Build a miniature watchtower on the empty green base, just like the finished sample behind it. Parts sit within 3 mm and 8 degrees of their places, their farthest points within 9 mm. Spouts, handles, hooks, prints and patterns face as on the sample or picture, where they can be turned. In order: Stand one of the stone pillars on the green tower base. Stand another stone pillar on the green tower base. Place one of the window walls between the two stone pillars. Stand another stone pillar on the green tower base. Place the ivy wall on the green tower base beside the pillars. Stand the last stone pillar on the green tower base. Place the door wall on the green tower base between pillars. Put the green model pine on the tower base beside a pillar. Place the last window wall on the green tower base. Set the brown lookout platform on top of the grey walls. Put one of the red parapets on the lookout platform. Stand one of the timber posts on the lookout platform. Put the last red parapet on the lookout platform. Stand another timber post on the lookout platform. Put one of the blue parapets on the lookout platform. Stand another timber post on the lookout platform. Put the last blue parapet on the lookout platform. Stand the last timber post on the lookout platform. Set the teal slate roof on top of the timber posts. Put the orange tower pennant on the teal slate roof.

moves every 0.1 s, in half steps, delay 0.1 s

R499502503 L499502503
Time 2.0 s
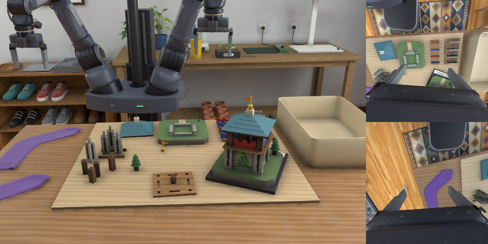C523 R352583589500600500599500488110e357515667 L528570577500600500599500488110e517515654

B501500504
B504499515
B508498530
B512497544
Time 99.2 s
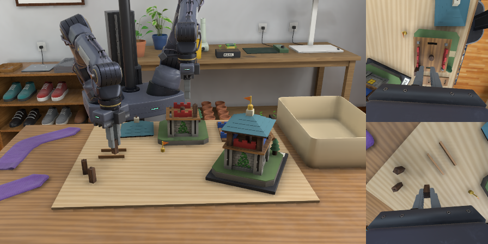C523 R447625504500600500555500583015e407544568 L505606560500600499497501600016e510521635

R556466597501476502500 L574550569
R559466598500474500500 L586552551
R558466596500472500500 L595550529
R556466597502470499500 L595554514
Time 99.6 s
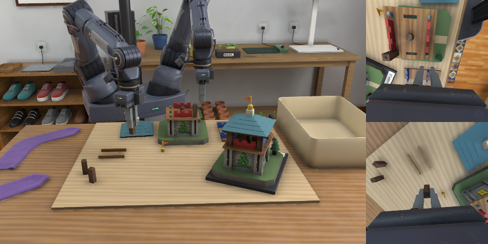C523 R459617525500600499540501592015e408533578 L521616575500600500498500600016e516519643

R556466597502470499500 L587558505
R556466597502472499500 L566556502e535526477
R559466598500472500500 L544554502
R557468594500474500500 L523544502
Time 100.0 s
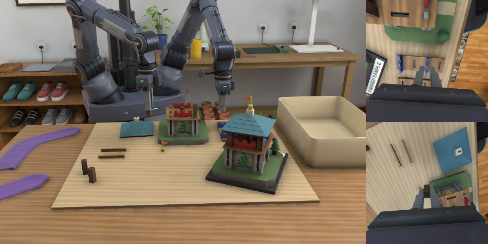C523 R472609546500600500518500598015e410526587 L539628577500600500498500600016e524525639

R551468589500478500500 L508532502
R545474580502482499500 L501520502
R538484566502488499500 L498512501
R526496547501492502500 L498508501
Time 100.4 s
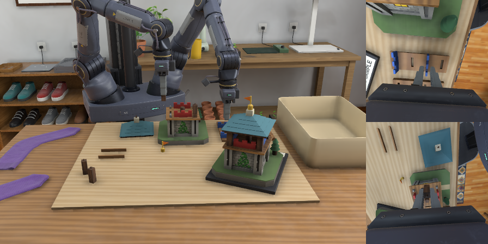C523 R484602565500600500501500600015e413523593 L543635577500600500497500600016e527528635

R514508529
R506512513502498499500 L497502499
R501512504 L497502499
R498508501
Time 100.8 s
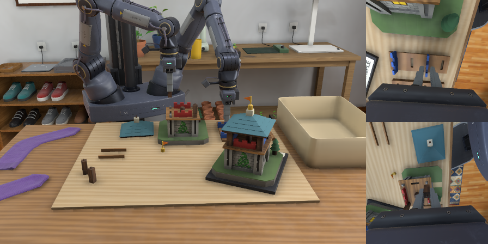C523 R488603572499600500497500600015e416523594 L543636577500600500497500600016e527528635

R498506501
hold
R497504502
hold
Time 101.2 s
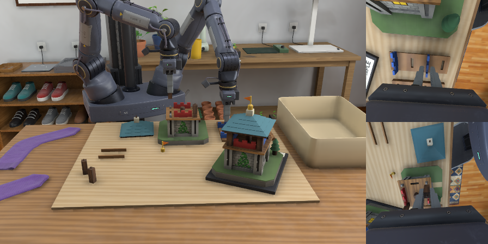C523 R488604572500600501497499600015e417523594 L543636577500600500497500600016e527528635

hold
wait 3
R496502501
L496502501
hold
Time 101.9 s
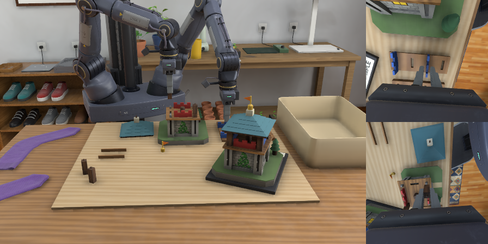C523 R488604572500600501497499600015e416523594 L543636577500600500497500600016e527528635

hold
L498500501
R498502501497500499500 L498502501
R500512500 L499512503
R500522500497500499500 L498522504
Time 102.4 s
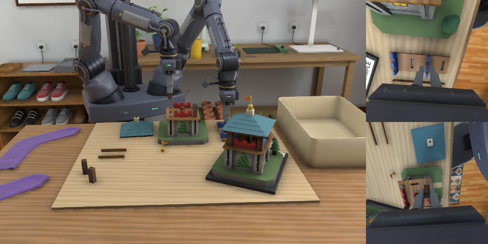C523 R488604572500600500497500600015e416523594 L543636576500600500497500600016e527528635

R499530498 L498528504
R499530498499500498500 L497526502
R498526501 L498518501
R497518502 L499510503
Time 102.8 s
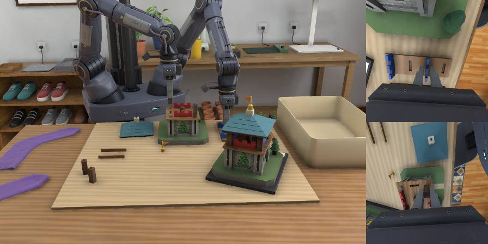C523 R488610571500600499497501600015e418524593 L542641577500600500497500600016e527530632

R497518507
R498520508 L498502501
R497520507
R498516504
